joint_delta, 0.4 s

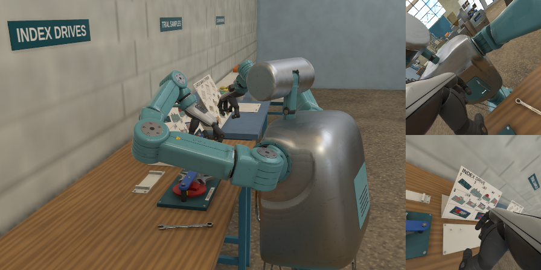R joints 140 55 -91 128 89 -105 93, 434 -243 234, 0 0 -100, 91 -43 0, 32, tips 16 14 108, 16 79 109, 6 43 74. L joints 117 32 -73 103 148 -106 -77, 332 121 235, 0 0 -100, 97 25 0, 32, tips 16 -15 108, 15 -79 109, 7 -44 74. Torso joints 226. Base. Camera -273 1158 632, 49 -82 -29, -86 -50 -2

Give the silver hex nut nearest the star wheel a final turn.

done
